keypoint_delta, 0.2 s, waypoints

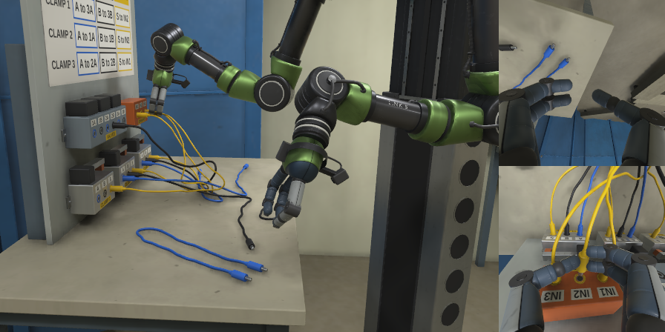R -286 186 1354, -19 97 -12, 13 -10 -99, 6, tips 0 -11 128, 12 13 131, -12 12 131. L 43 273 693, -39 92 -4, 9 0 -100, 26, tips 0 22 129, 12 -21 131, -12 -21 130. Base. Camera 405, 0 25 97, 100 -1 0

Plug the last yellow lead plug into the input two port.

R492497500501500495500502507t500506497i500494497m500493497 L501500500499499500500500500t500500500i500500500m500500500 B500500500
